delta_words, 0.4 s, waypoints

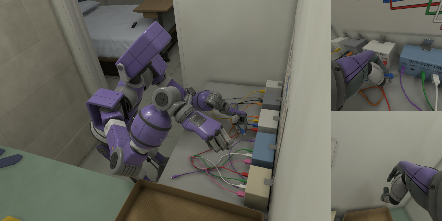R 84 568 504, 40 89 -23, 55 -43 -72, 10, tips 17 29 107, 18 65 108, 7 43 74, -10 41 66. L 255 941 951, 14 89 -44, -95 0 -31, 2, tips 15 -34 125, 16 -58 126, 6 -44 65, -10 -42 57. Base. Camera 1015, -9 62 78, 99 15 0

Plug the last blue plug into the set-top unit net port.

R right 0 tipaway 0 open 1t500499500i500501500m500500500r500500499 L left 11 up 5 near 4 tipnear 3 ccw 2 tipright 1 close 2t502479493i503519493m500499497r500499499 B500500500
